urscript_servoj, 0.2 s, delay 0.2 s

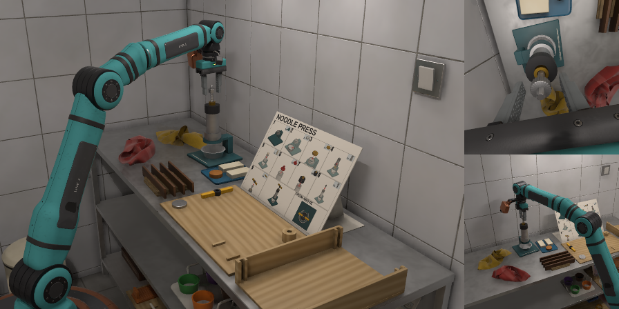R joints -34 23 60 0 96 -73, 743 457 286, 1 0 -100, -96 -28 -1, 52. Camera 170 -1348 767, 32 87 -37, 94 -34 0
servoj([-0.5914, 0.4041, 1.0546, -0.0053, 1.6722, -1.2654])
rq_move(135)

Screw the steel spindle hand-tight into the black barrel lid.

servoj([-0.5896, 0.4082, 1.0476, -0.0009, 1.6823, -2.2333])
